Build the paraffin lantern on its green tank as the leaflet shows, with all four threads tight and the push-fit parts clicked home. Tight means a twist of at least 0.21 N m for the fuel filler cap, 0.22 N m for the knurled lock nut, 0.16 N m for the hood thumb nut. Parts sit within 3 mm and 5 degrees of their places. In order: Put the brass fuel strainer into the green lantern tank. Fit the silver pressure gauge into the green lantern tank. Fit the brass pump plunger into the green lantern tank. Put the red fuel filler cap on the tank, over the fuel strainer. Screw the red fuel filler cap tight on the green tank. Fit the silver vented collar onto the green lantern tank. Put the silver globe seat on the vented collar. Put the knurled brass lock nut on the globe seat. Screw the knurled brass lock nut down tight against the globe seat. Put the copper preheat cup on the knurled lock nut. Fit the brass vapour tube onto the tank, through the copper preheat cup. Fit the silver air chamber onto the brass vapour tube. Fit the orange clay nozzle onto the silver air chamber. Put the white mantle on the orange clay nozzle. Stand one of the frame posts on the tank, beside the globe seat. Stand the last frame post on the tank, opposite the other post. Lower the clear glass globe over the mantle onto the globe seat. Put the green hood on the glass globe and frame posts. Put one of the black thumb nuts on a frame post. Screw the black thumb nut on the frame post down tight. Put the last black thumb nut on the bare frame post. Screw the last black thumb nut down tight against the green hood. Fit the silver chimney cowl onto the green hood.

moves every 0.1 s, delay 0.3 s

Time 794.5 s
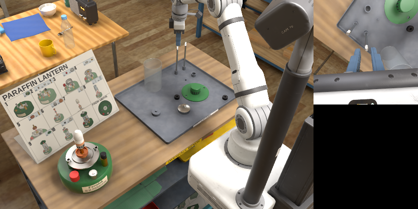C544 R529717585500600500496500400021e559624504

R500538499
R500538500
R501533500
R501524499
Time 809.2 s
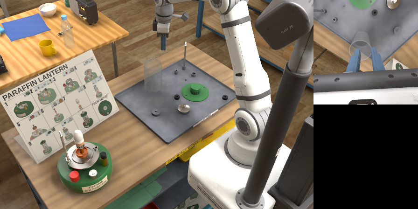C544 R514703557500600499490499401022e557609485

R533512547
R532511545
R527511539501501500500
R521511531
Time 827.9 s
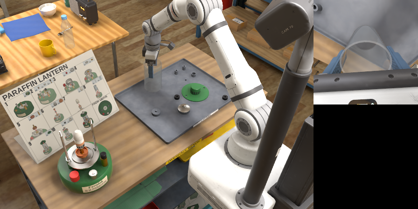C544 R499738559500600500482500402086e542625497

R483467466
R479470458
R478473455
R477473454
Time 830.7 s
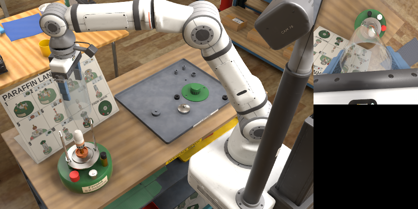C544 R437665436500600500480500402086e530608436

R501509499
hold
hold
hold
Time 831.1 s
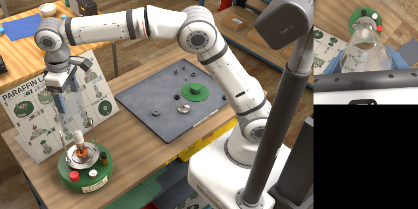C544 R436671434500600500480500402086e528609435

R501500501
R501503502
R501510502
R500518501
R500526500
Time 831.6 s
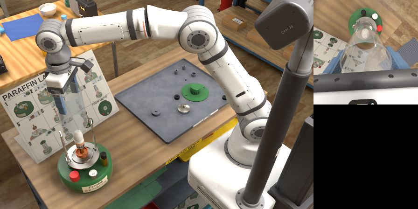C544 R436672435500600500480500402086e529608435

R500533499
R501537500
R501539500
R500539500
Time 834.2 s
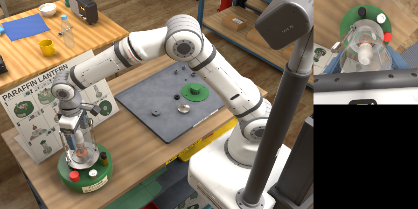C544 R436713435500600500480500402086e520615435

hold
hold
R500500500500500500510
R500500500500500500508
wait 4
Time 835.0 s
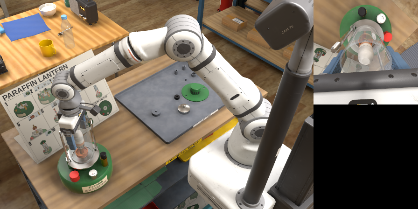C544 R436713435500600500480500402092e520615435

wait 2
R501490500
R501479500
R500466500
R500458500
R502450502
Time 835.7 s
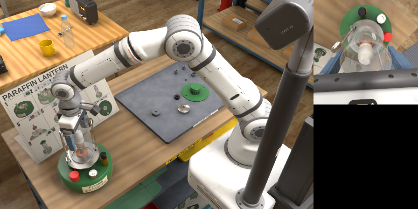C544 R436709435500600500480500402094e521614435

R506447505500501500494
R516456516500502500500
R526471526500504500500
R533492534500507499494
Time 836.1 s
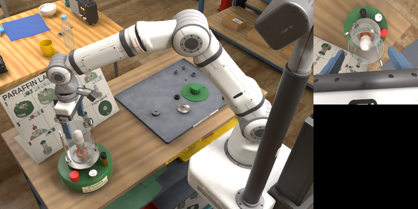C544 R436692435500600500480500402094e528609435

R537509537500509499500
R538520538500509499494
R538522538500508500500
R538522537501508500494
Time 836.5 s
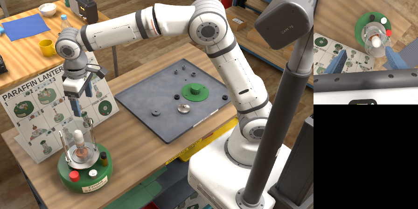C544 R448683446500600500472500404082e539602440

R537522536501508500500
R537522537500508500493
R537522537500508500500
R537522537501507499500
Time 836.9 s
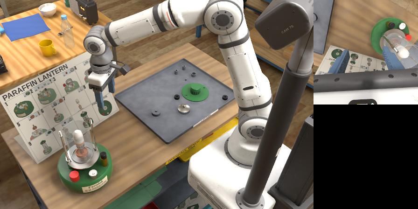C544 R465694464500600500459500409070e549599444

R537522536501507499500
R537522537500508500500
R537522537500508500500
R537522537501507500500
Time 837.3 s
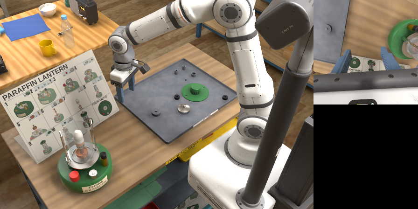C544 R481703479500600500450500414063e554597448

R537523537501507499500
R537522537501508499500
R537522537500508500500
R537522537500508500500
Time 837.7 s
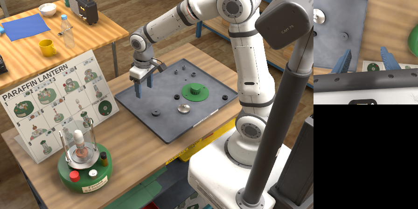C544 R495712493500600500442499419063e557597454

R537522537501507500500
R537523537501507499500
R537522537501508499500
R537522538500508499500
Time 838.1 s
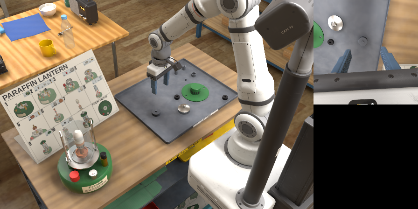C544 R513722511500600499432499427063e559599462

R536522538501507500500
R536523538501507500500
R537522537501508500500
R537522538500508499500
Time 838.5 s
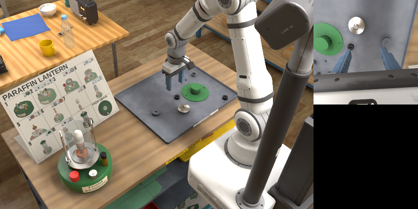C544 R528732526500600499424499435063e560603474

R535522537500507499500
R530520532501506500500
R523518525501505500500
R514516515
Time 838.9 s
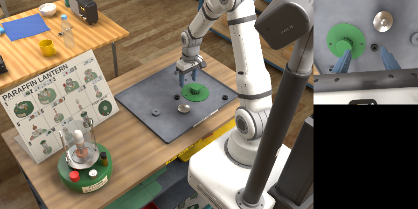C544 R542740540500600499418499443063e564609488

R506515506
R501509502
hold
hold
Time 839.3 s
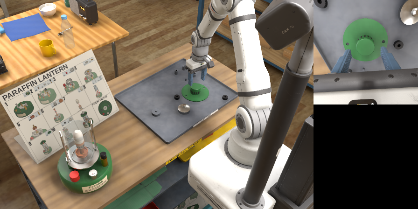C544 R551748548500600499415499447063e566614496

hold
R500500499500501500500
R499503499
R498510500
R498517500
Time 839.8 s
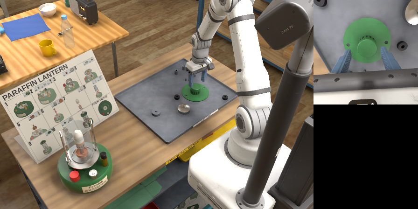C544 R551749549500600500415500447063e566615497

R499522500
R500520499
R500514500
R500508500
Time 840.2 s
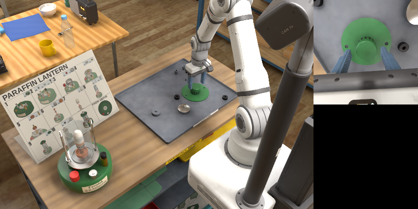C544 R550754548500600500415500448063e565619501

hold
hold
R500499499500500500460
R500500499500500500460
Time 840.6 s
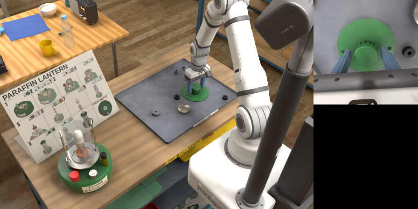C544 R550760548500600500415500448063e564621503

R500500500500500500460
hold
R501499500500500500460
R501500500500500500490
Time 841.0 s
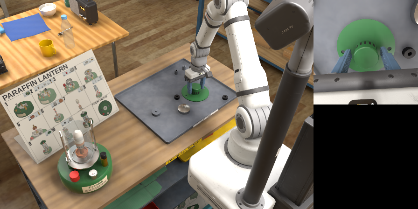C544 R550760548500600500415500448053e564621503

R500500500500500500490
R500500500500500500490
hold
hold
hold
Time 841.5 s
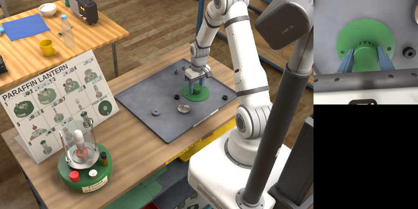C544 R550760548500600500415500448047e564621503

hold
R499489499
R497479497
R490470490
R482468482
R473469473
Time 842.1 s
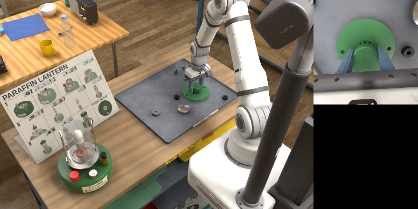C544 R550756548500600500415500448047e564618500

R467473466
R464475463
R464475463500500500500
R464475464
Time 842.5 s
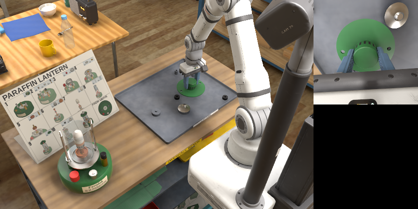C544 R537742536500600500415500448047e561610487

R464476464
R463476464
R463475463
R464475463
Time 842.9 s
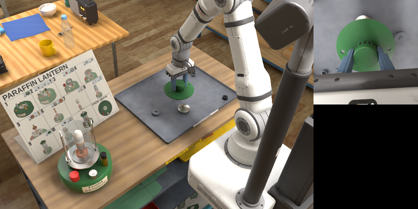C544 R524733522500600501415501448047e558603473

R464475464
R463475464
R463475464
R463475463
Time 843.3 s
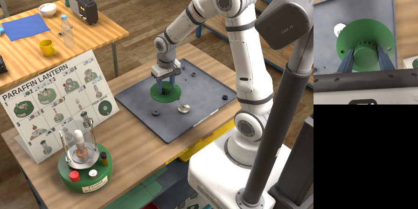C544 R507722505500600500415501448047e557599461

R463476463
R463475464
R463475464
R463475464
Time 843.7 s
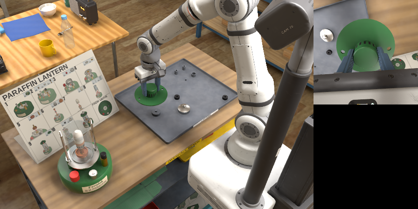C544 R493713492500600500415500448047e556597453

R463475464
R462475464
R462475464
R463476463500500500500
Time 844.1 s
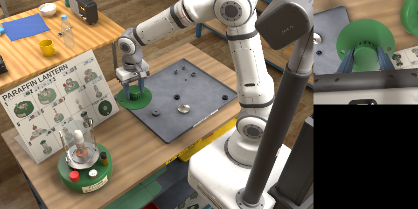C544 R476701475500600500415500448047e553597447

R463476463
R463476464
R464475464
R464475464
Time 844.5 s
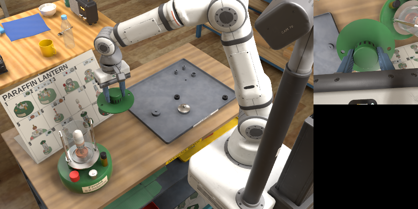C544 R462692461500600501415501448047e547599443

R463477463
R463486463
R465498465
R475515474
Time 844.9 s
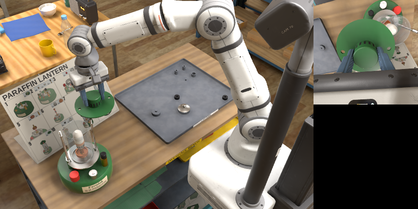C544 R447682446500600500414501448047e537603439

R486526486
R495526495
R499518499
R500509500
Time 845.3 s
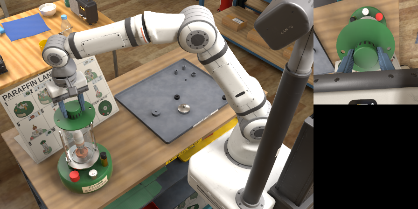C544 R436688435500600500415500448047e527610435

R501503500
hold
hold
hold
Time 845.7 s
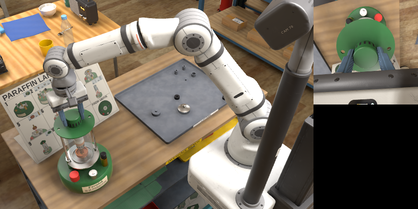C544 R435692435500600500415500448047e526611435

R500499500
R500500500
R500503500
R501505500
R501505501
R500504500
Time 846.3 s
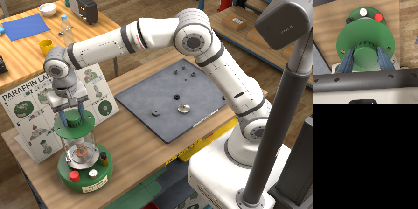C544 R435693434500600500415500448047e526611435

R500504500
R500504500
R500504500
R501504500
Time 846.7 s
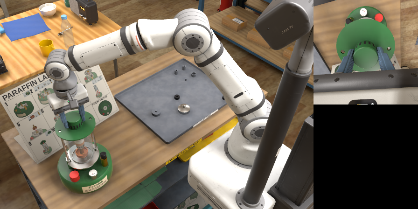C544 R435695435500600500415500448047e525611435

R501505500
R500504500
R500504500
R500504500
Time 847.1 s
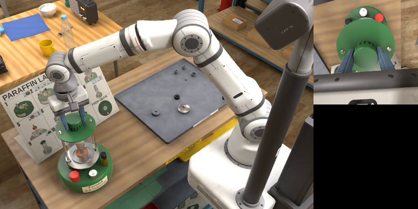C544 R436697435500600500415500448047e525611435

R500505500
R500503500
hold
hold
